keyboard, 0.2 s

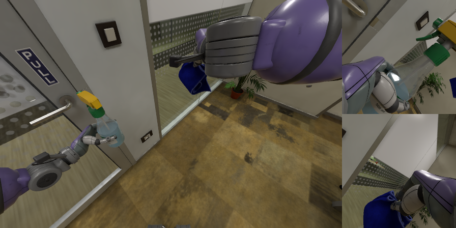R 88 163 383, 5 82 57, 7 -57 82, 0, tips 21 36 125, 22 54 127, 5 48 125, -12 47 122. L -235 387 260, 93 14 34, 35 0 -94, 61, tips 16 -11 124, 20 -88 127, 4 -86 125, -13 -88 121. Base. Head 0 48. Camera 588, 0 74 67, 100 0 0

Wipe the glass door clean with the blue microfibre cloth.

L> x15 B -6 26 3.9
